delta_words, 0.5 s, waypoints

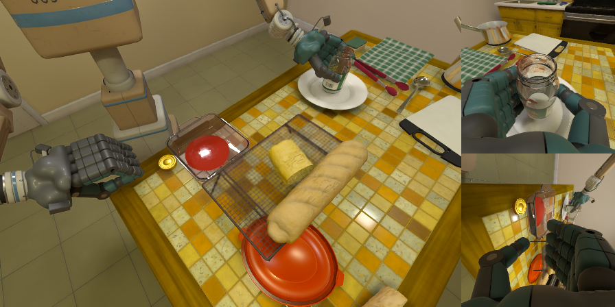R -280 444 274, 71 51 48, 42 -86 29, 34, tips 0 -32 180, 43 28 184, 14 28 183, -14 28 183, -43 28 184. L 379 484 720, 80 44 -41, -45 0 -89, 67, tips 0 48 180, 43 -45 184, 14 -45 184, -14 -45 184, -43 -45 184. Camera 588, -3 81 58, 100 4 0

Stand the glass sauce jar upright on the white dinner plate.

R right 0 close 1t500500500i500501500m500500500r500500500l500500500 L left 1 down 3 tipaway 0 close 15t500481497i500509499m500509499r500509499l500509499
